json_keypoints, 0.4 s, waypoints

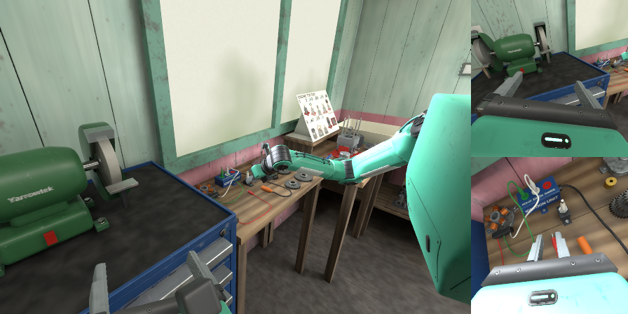R 619 -282 72, 62 -26 -74, -49 -87 -11, 26. L 512 347 282, 86 -51 -7, -50 -79 -34, 110. Base. Camera 320 482 539, 41 -82 -40, -89 -45 1
{"right": {"points": [545.4, -250.9, 161.2, 630.5, -261.9, 74.2, 608.1, -301.5, 69.4]}, "left": {"points": [409.7, 408.4, 291.0, 479.7, 295.4, 260.3, 545.1, 398.6, 304.6]}, "base": [0.0, 0.0, 0.000]}

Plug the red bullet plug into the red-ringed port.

{"right": {"points": [544.2, -249.4, 154.3, 628.0, -261.0, 66.1, 609.9, -302.9, 66.3]}, "left": {"points": [409.5, 408.5, 290.9, 479.6, 295.4, 260.2, 545.0, 398.6, 304.6]}, "base": [0.0, 0.1, 0.000]}
